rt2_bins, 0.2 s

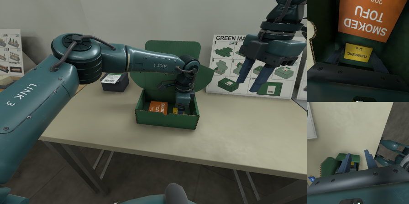R 466 -214 202, 0 1 -100, -93 -36 0, 40. L 509 -38 18, 0 1 -100, 100 1 0, 80. Base. Head 9 38. Camera 114 13 380, 78 12 -62, 15 -99 0

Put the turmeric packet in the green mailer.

0 128 128 128 128 128 128 162 128 128 127 128 128 128 50 128 128 128 128 128
